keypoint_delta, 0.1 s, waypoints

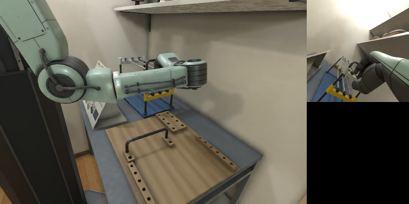R 42 214 669, -14 73 67, -29 -68 67, 21, tips 19 36 149, 30 76 150, 8 76 150, -13 48 79. Base. Camera 524, 2 46 89, 100 -5 0

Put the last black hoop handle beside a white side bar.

R500521478500504495497499501t500500500i501501500m500500500r500500500 B500500500
